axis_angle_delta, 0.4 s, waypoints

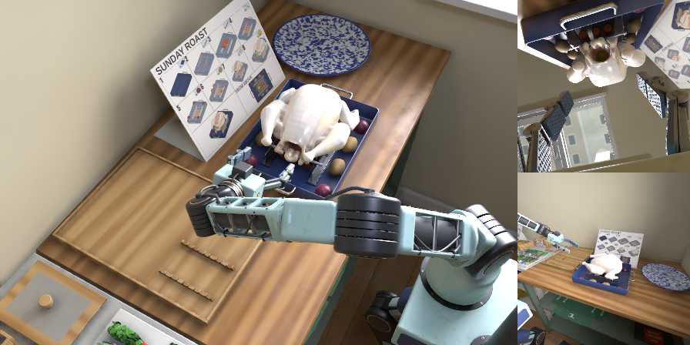R 506 -35 189, 3 -91 -41, 100 3 0, 100. Base. Camera 124 677 1148, 31 -55 -78, -87 -49 0

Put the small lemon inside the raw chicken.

done
